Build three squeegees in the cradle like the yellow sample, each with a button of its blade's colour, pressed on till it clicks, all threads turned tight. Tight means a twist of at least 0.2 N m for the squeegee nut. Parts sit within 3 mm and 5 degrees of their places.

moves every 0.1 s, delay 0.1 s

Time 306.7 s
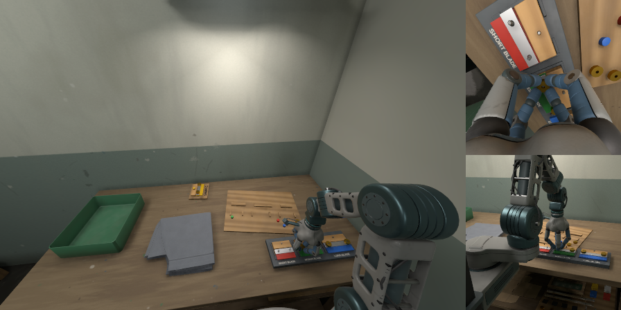C532 R579678345500600500596500526017t500482656i517500657m500518657r481500657e577558298

R500500500500558500500
R500500500500558500500
R500500500500558500500e501500500
R500500500500558500500
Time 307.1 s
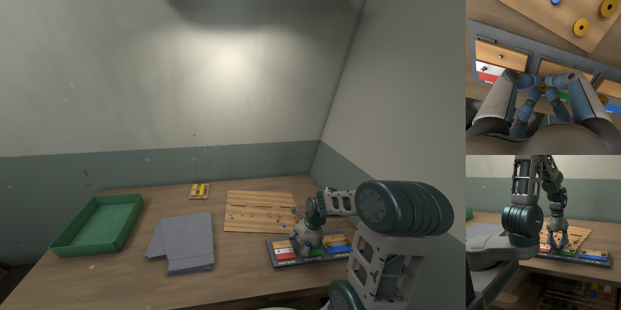C532 R579678345500600500583500445017t500482656i517500657m500518657r481500657e576558299

R501500499500558500500
R500500500500554500500
R500500500500534500500
R500500500500513500500
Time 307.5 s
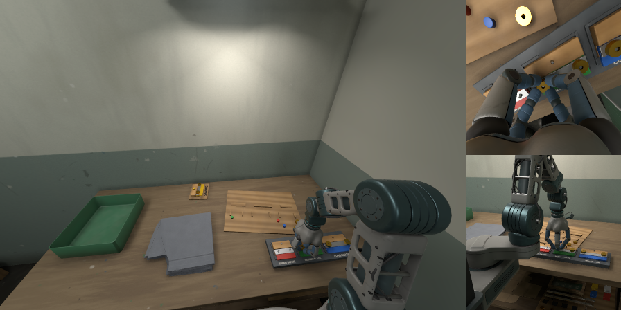C532 R579679345500600500519500402017t500482656i517500657m500518657r481500657e576557299

hold
hold
R500500500500498500500t500513494i477500487m500477487r523500487
R500499500500495500500t500504498i492500496m500492496r508500496
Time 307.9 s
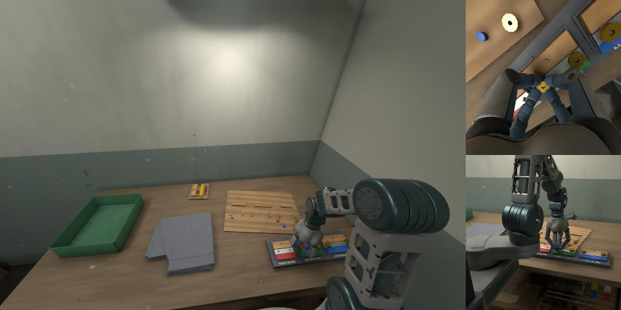C532 R579679345500600499514499401017t500482656i517500657m500518657r481500657e575557300

R500499500501488500500t500499500i501500500m500501500r499500500
R500499500501479501500t500497500i503500500m500503500r497500500
R500500500500463500500t500495500i505500500m500505500r495500500
R500500500500450500500t500493501i508500500m500507500r494500500
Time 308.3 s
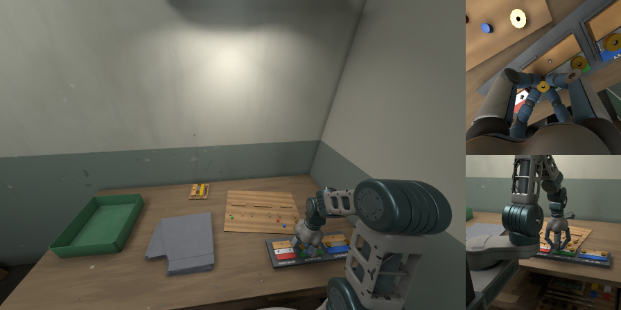C532 R579678345500600500538500407022t500479656i520500657m500521657r479500657e576558299

R500500500500443500500i506500500m500505500
R500500500500442500500t500498501
R500500500500442500500r499500500
R499500500500442500500e503503496
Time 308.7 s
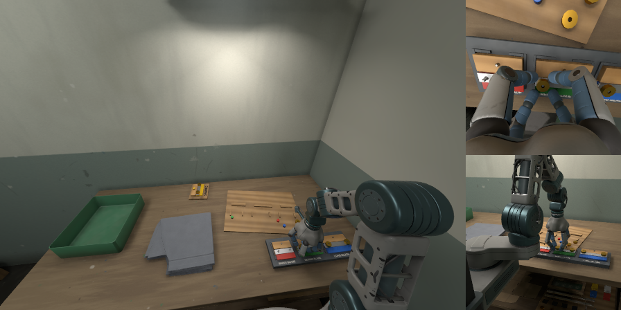C532 R579678345500600500589500455033t500474657i526500657m500526657r474500657e576558299

R500500500500442500500t500499500
R500500499500442500500t500499500
R500500500500442500500
R500500500500442500500
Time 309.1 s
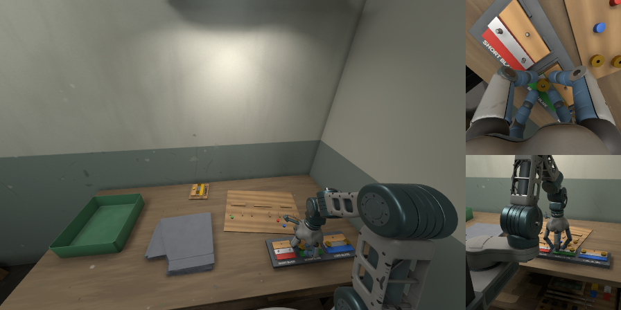C532 R578678345500600500588500548034t500473657i526500657m500526657r473500657e577559297

R500500500500442500500
R500500500500442500500
R500500500500442500500
R500500500500442500500
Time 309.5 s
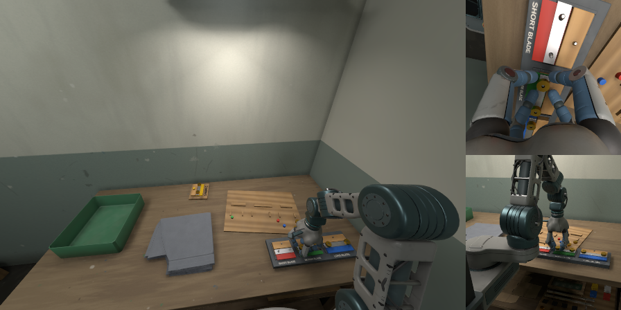C532 R579678345500600500532500595034t500473658i526500657m500526657r473500657e577559297

R500500500500442499500e501503497
R500500500500442499500
R500499500500442500500
R500500501500442500500
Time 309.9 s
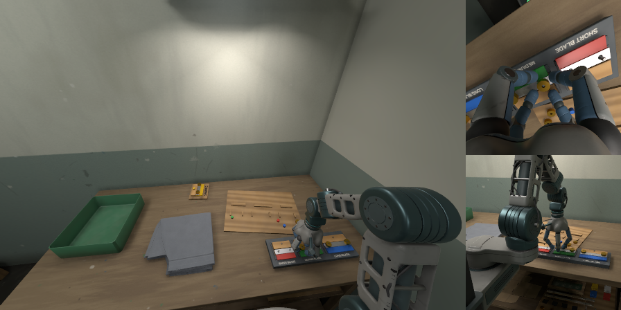C532 R579678345500600500450500586034t500473658i526500657m500526657r473500657e578560296

R500500500500442500500
R500500500500442500500
R500500500500442500500
R500500500500442500500
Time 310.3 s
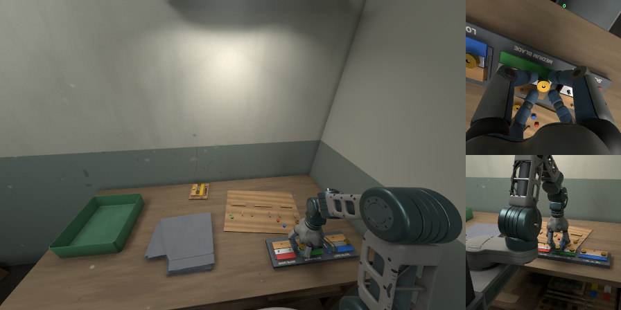C532 R579678345500600500400500508034t500473658i526500657m500526657r473500657e578560297

R500499500500442500500
R500499500500446500500
R500500500500466500500e501503497
hold
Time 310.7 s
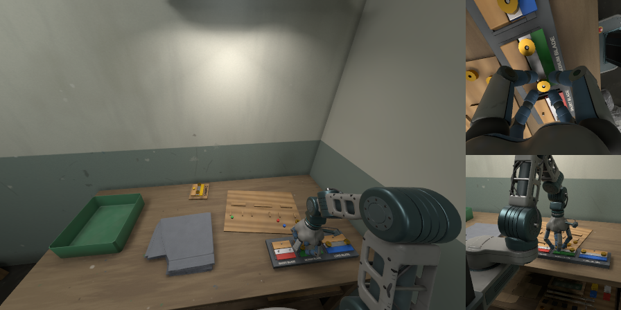C532 R579678345500600499424499435034t500473658i526500657m500526657r473500657e578560296

hold
R499500501501500500500
hold
R500500499
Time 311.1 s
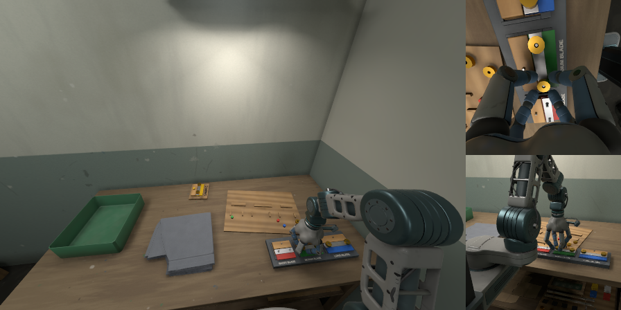C532 R579678345500600500427500431034t500473658i526500657m500526657r473500657e578560295

hold
Rt500505500i495500500m500495500r505500500
R500500500500502500500
R500500499500505500500t500505500r505500500
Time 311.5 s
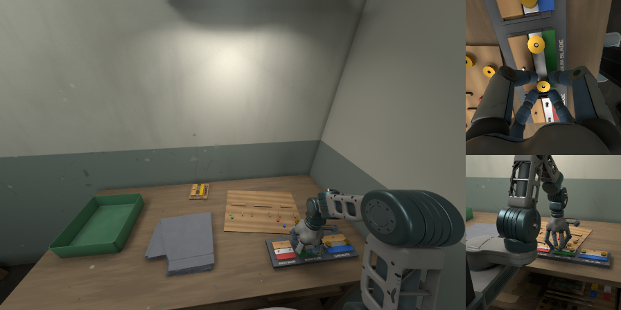C532 R579678345500600500427500432030t500476658i524500657m500524657r475500657e578560295

R500500499500508500500t500505500i495500500m500495500r505500500
R500500500500513500500t500505500i495500500m500495500r505500500
R500500500499520500500t500501500i495500500m500495500r500500499
R500500500499532500500t500505498i494500497m500494497r507500497
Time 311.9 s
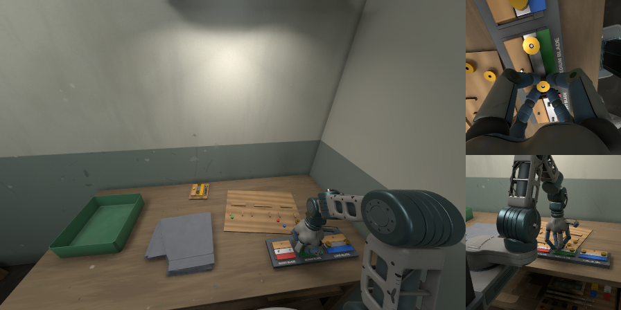C532 R579678345500600500417500444022t500480658i520500658m500521658r479500658e578560295

R500500500500545500500t500512493i483500490m500482490r518500490
R501500500500553500500t500519489i474500483m500473483r529500483
R500500500500556500500t500520488i472500482m500471481r530500481
R500500500500557500500t500519489i473500483
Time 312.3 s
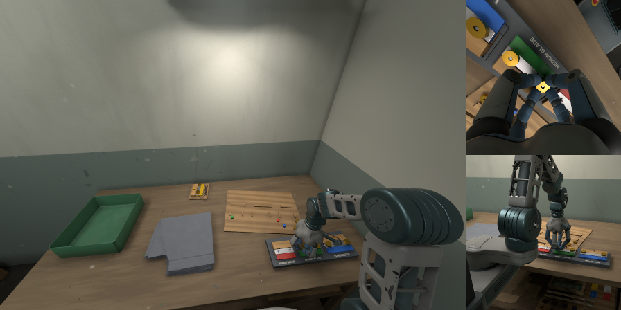C532 R579678345499600500400499507017t500482656i517500656m500518657r481500657e578560296

R500500500500557500500r529500482
R501500500500557500500e500501500
R501500500499557500500t500518490
R501499500499557500500
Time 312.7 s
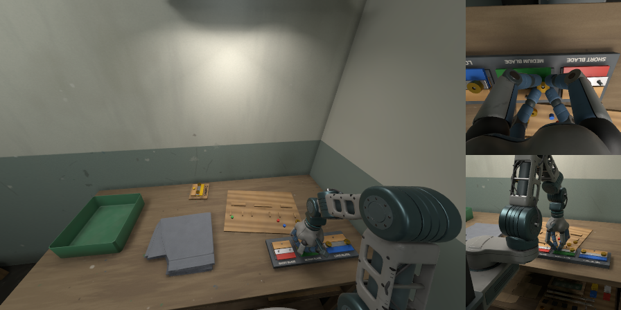C532 R579678345500600500439500579017t500482656i517500656m500518657r481500656e578559296

R501500500500557500500
R501500500500557500500
R501500500500557500500e501500500
R501500500500557500500
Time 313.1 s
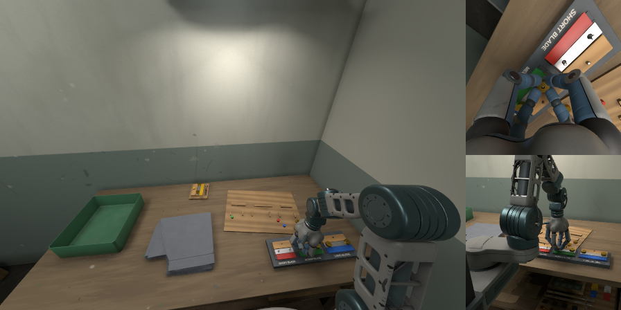C532 R579678345500600500517500598017t500482656i517500656m500518657r481500656e577559297

R501500499500557500500
R501500500500557500500
R501500500500557500500
R501500499500556500500
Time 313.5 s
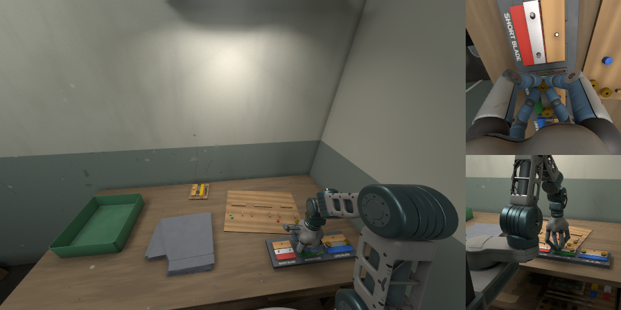C532 R579679345500600500585500553017t500482656i517500656m500518657r481500656e577559298

R501500499500556500500
R501500499500557500500e500501499
R501500499500557500500
R501500499500557500500
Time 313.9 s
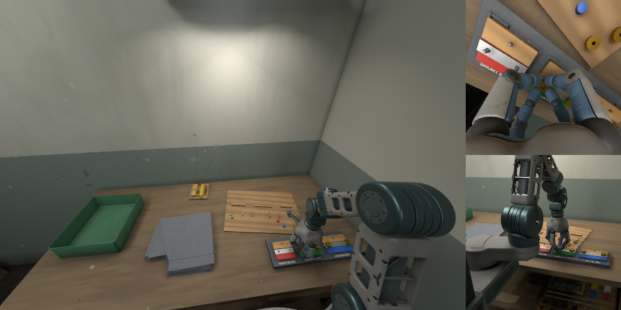C532 R579678345500600500596500473017t500482656i517500656m500518657r481500656e577558298

R500500500500557500500
R500500499500544500500
R500500499500522500500
hold
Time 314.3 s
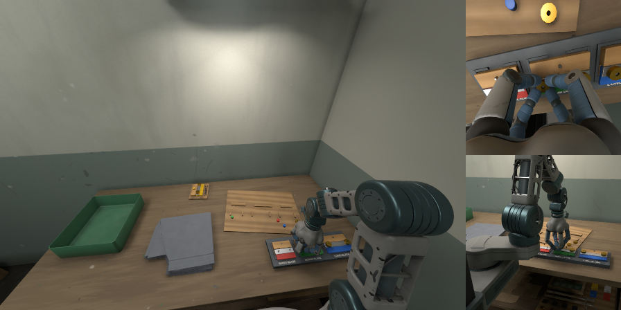C532 R579679345500600500557500418017t500482656i517500656m500518657r481500656e576558299

hold
Rm499471481
Rt500514493i480500488m499478487r522500488
R500499500500498500500t500505498i493500497m500492497r508500497
R500499500500496500500t500499500i501500500m500501500r499500500
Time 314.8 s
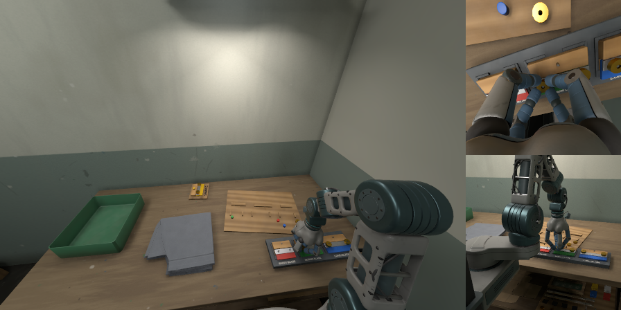C532 R579679345500600500555500417017t500482657i517500656m500518657r481500657e576558299

R500499500500489500500t500497500i503500500m500503500r497500500
R500499499500479500500t500495499i505500499m500505499r495500499
R500499499500465500500t500494500i507500500m500506500r494500500
R500499500500453500500t500494500r496500500
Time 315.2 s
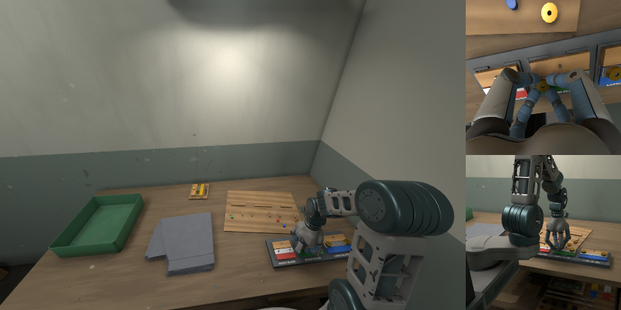C532 R579678345500600500569500427024t500478657i521500657m500521657r478500657e576558298

R500500501500447500500t500497501i504500501
R500500501500446500500
R500500500500446500500
R500500500500446500500e503503497
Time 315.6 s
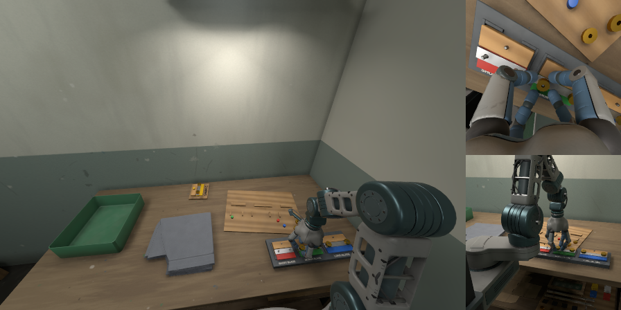C532 R579678345500600500600500502033t500473657i526500657m500526657r474500657e576558298

R500500500500446500500
R500500500500447500500
R500500500500447500500
R500500500500450500500
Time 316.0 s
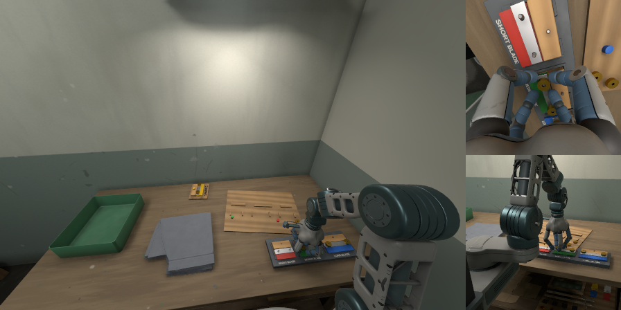C532 R579678345500600500569500572033t500473657i526500657m500526657r474500657e577559297

R500500500500468500500
R500500500500488500500
hold
R500500500
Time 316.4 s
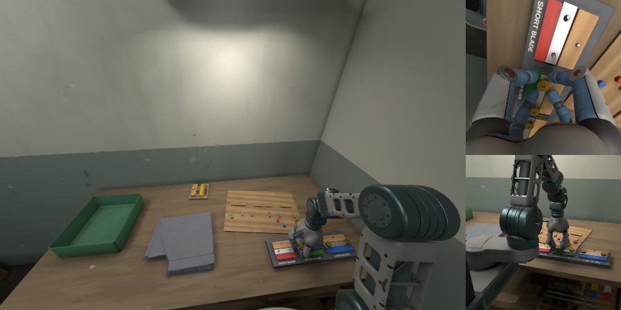C532 R579678345500600500536500593033t500473657i526500657m500526657r474500657e577559297

hold
Rt500505500i496500500m500496500r504500500
R499500500
R499500500500501500500t500505500i496500500m500495500
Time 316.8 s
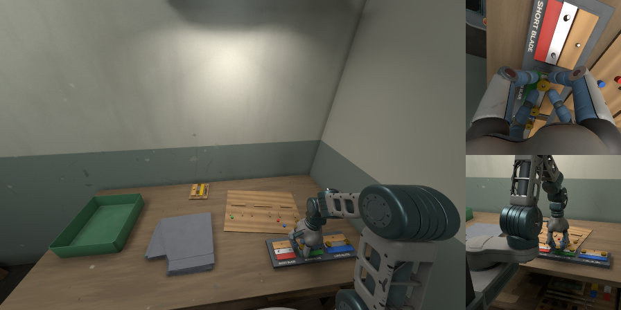C532 R579678345500600500537500593028t500477657i524500657m500524657r476500657e577559297

R499500500500502500500t500505500i496500500m500495500r504500500
R500500500500503500500t500505500i496500500m500495500
R500500500500506500500t500505500i496500500m500495500r504500500
R500500500500511500500t500500499i496500501m500501500r499500501
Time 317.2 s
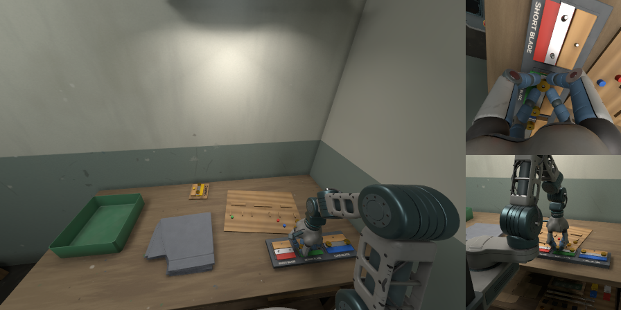C532 R578678345500600500542500591021t500481658i520500657m500520658r479500657e577559297

R500500500500517500500t500506497i494500497m500492496r506500497
R500501500500528500500t500513493i483500490m500480489r518500490
R500501500500542500500t500519490i474500484m500471483r527500484
R501500500500545500500t500515492i480500488m500476487r521500488e501501500
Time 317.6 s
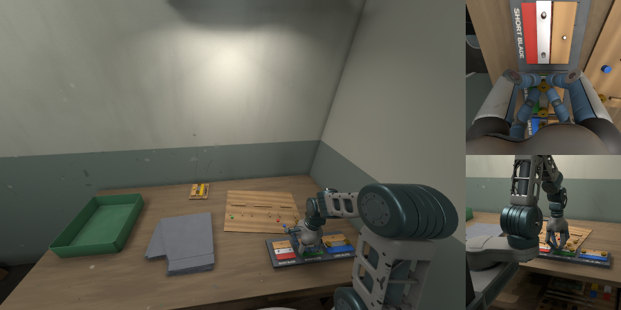C532 R578678345500600500568500573019t500482657i519500657m500520658r480500657e577559297

R501500500500538500500i480500489
R501500499500531500500t500516492i478500487m500474485r523500487
R501500500500528500500t500517491i475500485m500471483r526500485
R501500499500528500500t500519490i473500483m500468480r528500483
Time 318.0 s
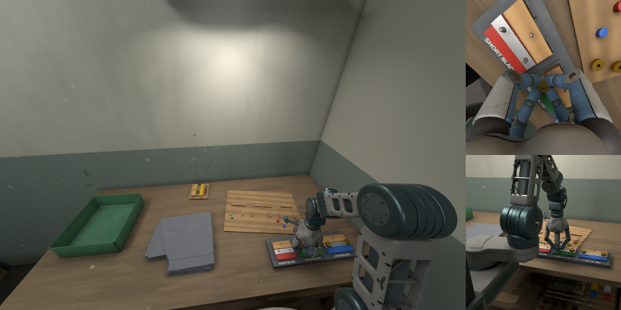C532 R578679345500600500596500528018t500483657i518500656m500520657r481500656e577559298

R500500499500527500500t500519489r528500482
R500500500500527500500r527500483
R500500500500527500500
R500500500500522500500
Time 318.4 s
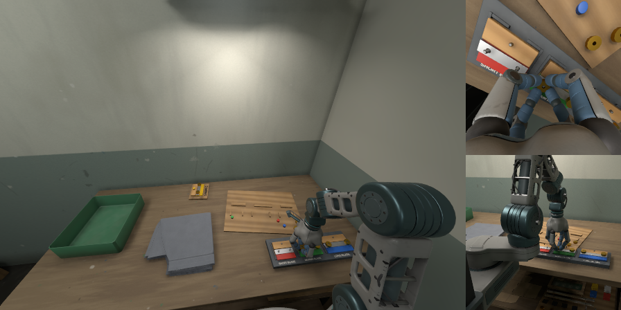C532 R578679345500600500599500489017t500483656i518500656m500518657r482500656e577558298

R501500499
hold
hold
R501500499500514500500
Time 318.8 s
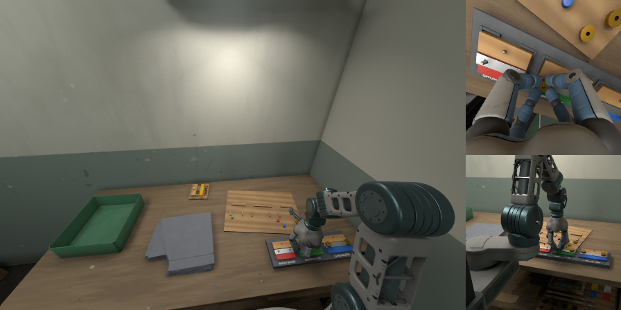C532 R578679345500600500597500475017t500483656i518500656m500518657r482500656e576558298

R501500499500528500500t500519490
R500500499499534500500
R501500499499532500500i472501482e501501499
R501500499500521500500
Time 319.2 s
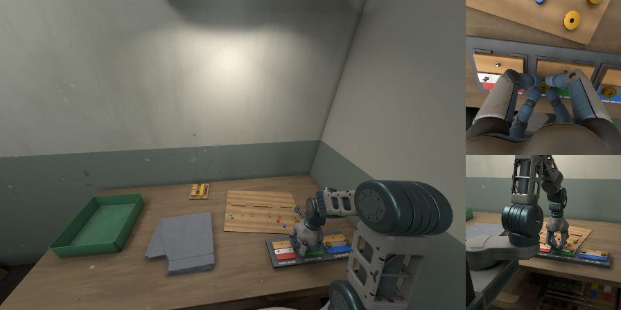C532 R578679345500600500582500442017t500482657i518500656m500518657r482500656e576558299

hold
hold
hold
Rt500515492i478501487m500476486r521501488
R501499499t500505497i492500496m500492496r507500496
